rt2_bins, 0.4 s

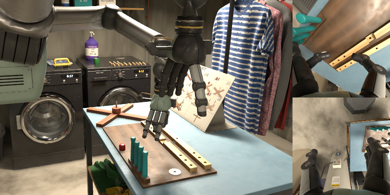R 415 -337 378, 0 0 -100, 0 100 0, 126, tips 0 -75 145, 23 74 147, 0 74 147, -23 74 147. L 543 55 126, -1 -1 -100, 70 71 -1, 49, tips 0 35 131, 23 -102 129, 0 -33 132, -23 -101 131. Base. Camera 82 -922 580, 36 89 -29, 93 -37 2

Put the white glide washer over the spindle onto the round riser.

0 128 128 128 128 128 128 0 128 128 128 128 128 128 128 128 128 128 128 128 130 56 118 130 128 128 154 128 128 128 128 129 129 128 128 128 128 128 128 128 128 128
